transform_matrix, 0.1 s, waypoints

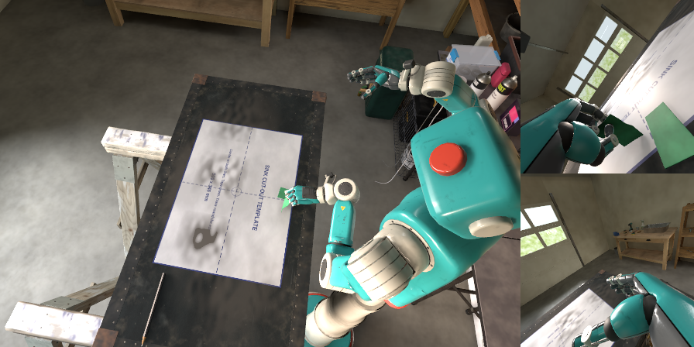R 348 -105 1481, 29 86 -42, 92 -37 -11, 63, tips 10 -8 81, 14 69 82, 3 70 83, -8 70 80, -19 69 68. L 310 79 1182, 31 36 -88, -58 -66 -48, 0, tips 11 -30 71, 12 -36 73, 4 -30 42, -7 -27 37, -14 -26 34. Camera 20 430 2035, 41 -33 -85, -58 -81 4
right matrix: 0.245 0.924 0.294 0.348 0.355 -0.368 0.859 -0.105 0.902 -0.106 -0.418 1.481; gripper: 0.063; thumb: 0.010 -0.008 0.081; index: 0.014 0.069 0.082; middle: 0.003 0.070 0.083; ring: -0.008 0.070 0.080; little: -0.019 0.069 0.068
left matrix: 0.756 -0.576 0.311 0.310 -0.655 -0.663 0.363 0.079 -0.002 -0.478 -0.878 1.182; gripper: 0.000; thumb: 0.011 -0.030 0.071; index: 0.012 -0.036 0.073; middle: 0.004 -0.030 0.042; ring: -0.007 -0.027 0.037; little: -0.014 -0.026 0.034

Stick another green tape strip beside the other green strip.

right matrix: 0.244 0.924 0.294 0.348 0.356 -0.368 0.859 -0.105 0.902 -0.105 -0.419 1.481
left matrix: 0.756 -0.627 0.187 0.302 -0.654 -0.725 0.216 0.072 0.000 -0.286 -0.958 1.156; thumb: 0.018 -0.050 0.052; index: 0.020 -0.011 0.042; middle: 0.004 -0.029 0.042; ring: -0.006 -0.026 0.038; little: -0.014 -0.027 0.034
